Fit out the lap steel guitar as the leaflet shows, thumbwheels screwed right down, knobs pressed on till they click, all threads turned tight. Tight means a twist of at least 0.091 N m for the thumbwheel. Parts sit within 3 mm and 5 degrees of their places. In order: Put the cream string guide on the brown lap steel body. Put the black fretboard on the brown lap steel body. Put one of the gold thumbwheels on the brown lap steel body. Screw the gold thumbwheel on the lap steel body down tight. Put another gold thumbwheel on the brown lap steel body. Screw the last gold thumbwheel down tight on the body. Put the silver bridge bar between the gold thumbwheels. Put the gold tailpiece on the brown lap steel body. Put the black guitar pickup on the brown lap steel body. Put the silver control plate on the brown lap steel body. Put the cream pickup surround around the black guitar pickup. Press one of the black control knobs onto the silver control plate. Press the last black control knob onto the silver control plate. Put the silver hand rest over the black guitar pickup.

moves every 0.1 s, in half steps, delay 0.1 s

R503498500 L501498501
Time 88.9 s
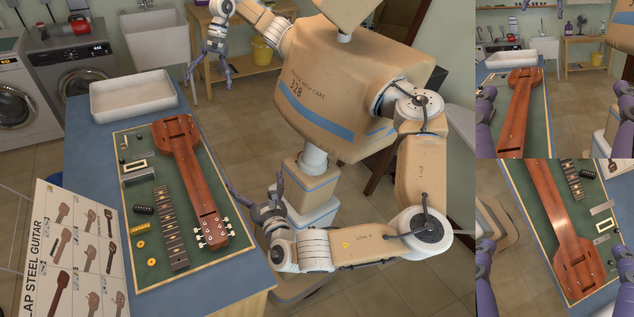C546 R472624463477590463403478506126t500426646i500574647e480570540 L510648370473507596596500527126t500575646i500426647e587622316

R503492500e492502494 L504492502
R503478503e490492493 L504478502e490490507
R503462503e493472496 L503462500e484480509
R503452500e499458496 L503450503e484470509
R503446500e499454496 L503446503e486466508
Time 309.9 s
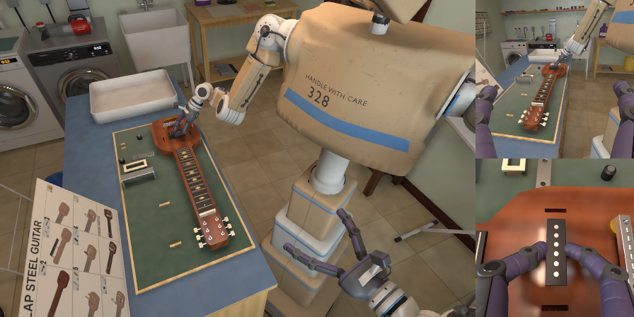C546 R427704488439576477463500593015t500485645i500517646e492646452 L540630321446507584584500554126t500575646i500426647e623609294

R504504502497500506500
R504504502
R504504502
R503502500
R503502500
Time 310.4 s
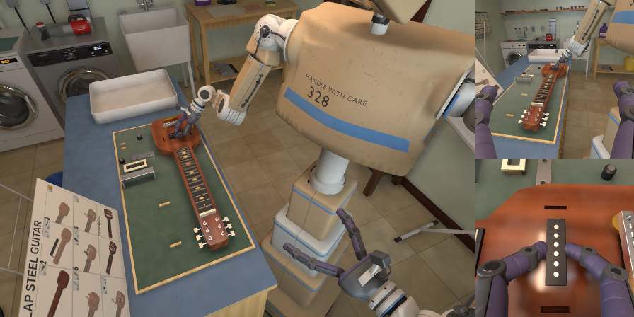C546 R427705488438574476463500593015t500485645i500517646e493647453 L540630321446507584584500554126t500575646i500426647e623609294

hold
hold
Rt500525488i500460475
Rt500511496i500481492
Rt500499500i500501500
Rt500498500i500503500
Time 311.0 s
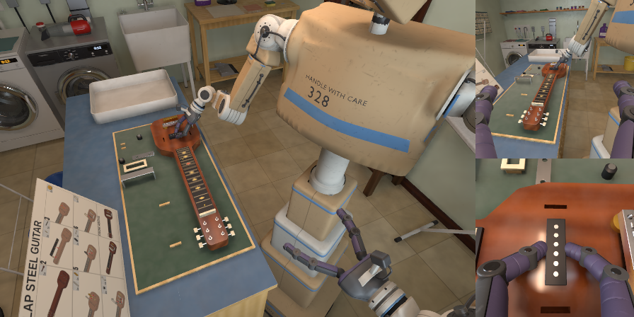C546 R427706488438574476463500593017t500484645i500518646e494647453 L540630321446507584584500554126t500575646i500426647e623609294

Rt500496500i500504500
Rt500496500
R501498501
Ri500502500
R501496501t500498500i500502500
R501476501i500502500
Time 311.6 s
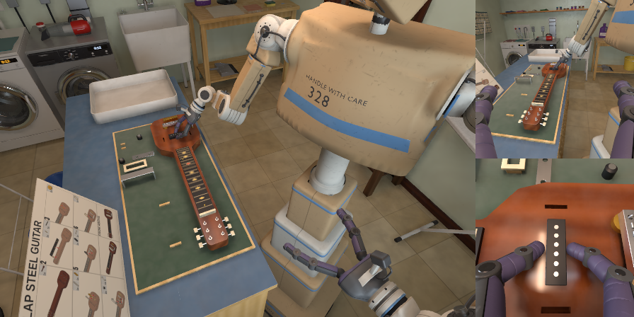C546 R427706488438574476463500593024t500480645i500522646e494647453 L540630321446507584584500554126t500575646i500426647e623609294

R501450501t500498500i500501500
R500434503t500498500e420450479
R501432501t500498501e402430477
R503452497i500500501
Rt500499501
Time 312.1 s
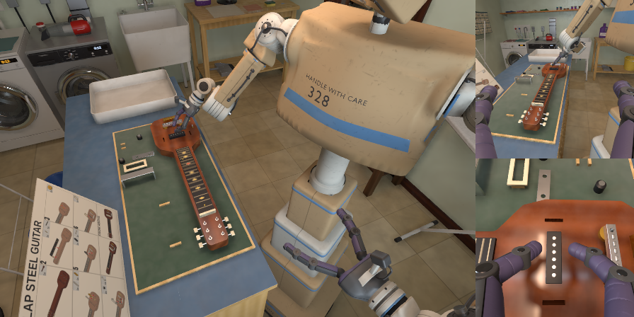C546 R427693488437574476464499593029t500477646i500523646e476635449 L540630321446507584584499554126t500575646i500426647e623609294

hold
hold
hold
B497497504
B492490513
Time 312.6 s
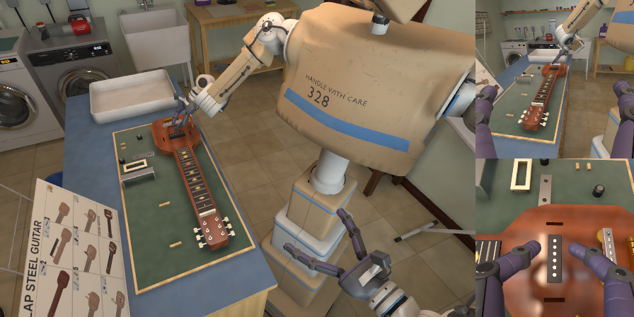C546 R427692488438574476463500593030t500476646i500523647e475634450 L540630321446507584584500555126t500575646i500426647e624609295

B485481524
B479472535
B474466543
B470461549
B468458552
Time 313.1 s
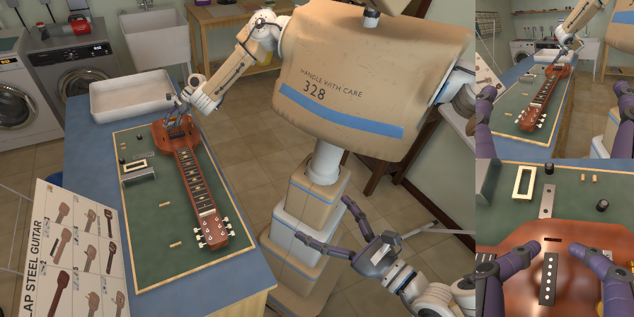C546 R416692486441574468453500588030t500476646i500523647e467634454 L548630333436507577577500564126t500575646i500426647e636609321

B468458553
B469459552
B472463547
B475468540
B480475531
